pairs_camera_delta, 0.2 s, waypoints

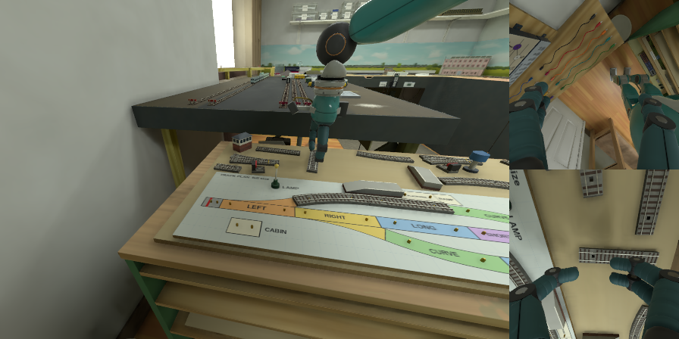R 159 -37 474, 1 86 51, 21 -50 84, 40, tips 0 -29 129, 12 28 131, -12 28 131. L -387 33 -243, 0 87 50, 79 -31 53, 126, tips 0 75 145, 12 -74 147, -12 -74 147. Base. Head -43 30. Camera 252, 0 -87 -49

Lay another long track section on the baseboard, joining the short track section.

R: position x=-31 y=-19 z=+36 rotation rx=+0.3 ry=+1.2 rz=+0.6 thumb thumb_x=+0 thumb_y=+0 thumb_z=+0 middle middle_x=+0 middle_y=+1 middle_z=+0 | L: position x=+0 y=+1 z=+0 rotation rx=-0.1 ry=+0.0 rz=-0.1 | base forward=+0 left=+0 turn_left=+0.0 | head pan=+0.2 tilt=-0.1
